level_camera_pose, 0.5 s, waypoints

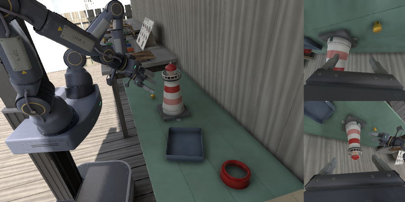R -77 326 790, 53 61 58, -74 0 67, 110. L -45 538 1049, 78 61 -15, 17 2 99, 96. Base. Camera 661, -5 52 85, 99 10 0
R481582448553561558426500567110 L489634512578561485517502599096 B500500500

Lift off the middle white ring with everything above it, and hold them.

L494632497593511465536502593106
